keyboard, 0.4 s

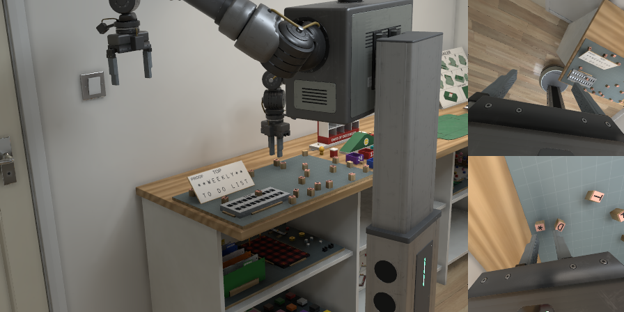R 130 681 2220, 0 100 -1, 67 -1 -75, 30. L -294 277 1674, 0 100 0, 63 0 78, 110. Base. Camera 750, -1 30 96, 100 4 0

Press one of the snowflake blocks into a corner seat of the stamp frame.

R> d3 f3 w10 e2
